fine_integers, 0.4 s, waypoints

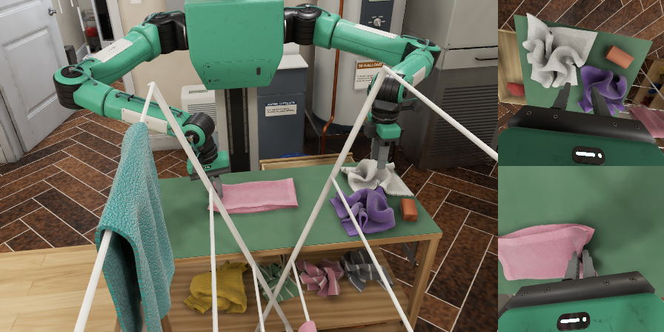R 564 -102 869, 1 16 -99, -2 -99 -16, 7. L 600 343 960, 0 0 -100, 100 -2 0, 41. Base. Camera 1498 -81 1531, -85 7 -53, 10 99 -4
56357,-10203,86875,-29812,258,-84,744,60039,34328,95957,-22394,-22006,59,4087,0,0,0

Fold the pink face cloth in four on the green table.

56427,-9245,89578,-30369,254,-49,430,60015,34294,95999,-22396,-22008,54,4087,3,2,0
